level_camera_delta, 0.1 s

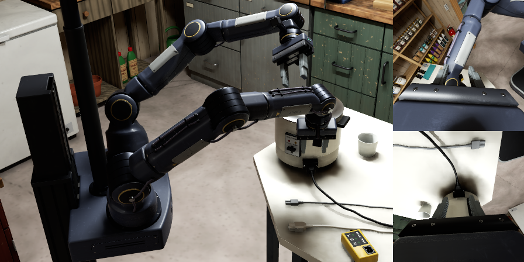R 295 946 1406, 3 94 34, -100 0 8, 50. L 224 684 1366, -7 44 -90, -75 56 34, 48. Base. Camera 1093, -3 52 85, 100 7 0

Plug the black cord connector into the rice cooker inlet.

done
